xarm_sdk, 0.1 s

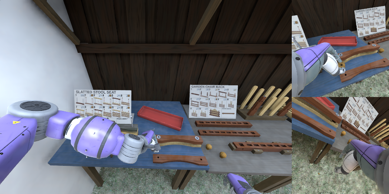R 249 -360 853, -3 -4 -100, 95 -31 -2, 24, tips 15 20 125, 15 74 125, 6 43 74, -10 40 66. L 379 -42 969, 0 -45 -89, -100 0 0, 10, tips 16 -28 124, 15 -62 124, 7 -45 63, -10 -42 56. Base. Head 2 33. Camera 100 3 1449, 84 3 -55, 4 -100 0
right.set_servo_cartesian([248.7, -360.1, 853.3, -179.1, 2.6, 72.1])
right.set_gripper_position(211)
right.move_thumb(14.8, 19.8, 124.6)
right.move_index(15.4, 73.9, 125.5)
right.move_middle(6.5, 43.4, 73.9)
right.move_ring(-9.9, 40.3, 65.8)
left.set_servo_cartesian([379.0, -41.8, 969.2, 179.8, -26.8, -90.0])
left.set_gripper_position(89)
left.move_thumb(15.5, -28.5, 123.7)
left.move_index(15.4, -62.0, 124.4)
left.move_middle(6.9, -45.1, 63.0)
left.move_ring(-9.9, -42.5, 56.4)
base.move(0.0, 0.0, 0.0)
head.move(2.0, 33.0)

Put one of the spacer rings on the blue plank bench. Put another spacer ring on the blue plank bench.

right.set_servo_cartesian([222.8, -365.2, 796.5, -177.6, 8.1, 67.2])
right.set_gripper_position(212)
right.move_thumb(14.9, 19.6, 124.6)
right.move_middle(6.2, 43.3, 73.6)
right.move_ring(-9.9, 40.7, 65.7)
left.set_servo_cartesian([379.3, -49.9, 926.2, 179.9, -26.9, -90.0])
left.set_gripper_position(0)
left.move_thumb(16.6, -47.0, 117.8)
left.move_index(18.1, -45.9, 118.6)
left.move_middle(6.8, -45.1, 63.0)
base.move(0.2, 0.0, 0.0)
